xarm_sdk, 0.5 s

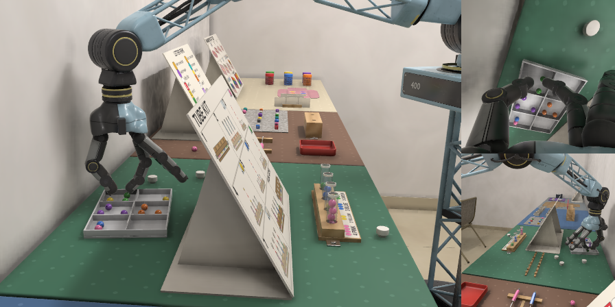R 928 -13 39, 0 0 -100, -100 0 0, 15, tips 0 -20 176, 30 122 159, 0 18 178, -30 125 157. Base. Camera 1054 1055 402, -31 -91 -27, -95 32 1
arm.set_servo_cartesian([927.9, -12.9, 39.1, 179.9, 0.0, -90.3])
arm.set_gripper_position(86)
arm.move_thumb(0.0, -20.4, 175.7)
arm.move_index(30.3, 122.3, 159.2)
arm.move_middle(0.0, 18.3, 178.2)
arm.move_ring(-30.3, 124.6, 156.8)
base.move(0.0, 0.0, 0.0)

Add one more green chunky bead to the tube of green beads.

arm.set_servo_cartesian([938.1, -12.6, 38.4, 179.9, 0.0, -90.2])
arm.set_gripper_position(87)
arm.move_thumb(0.0, -20.5, 175.7)
arm.move_index(30.3, 124.8, 156.8)
arm.move_middle(0.0, 18.4, 178.1)
arm.move_ring(-30.3, 125.1, 157.3)
base.move(0.2, 0.0, 0.0)
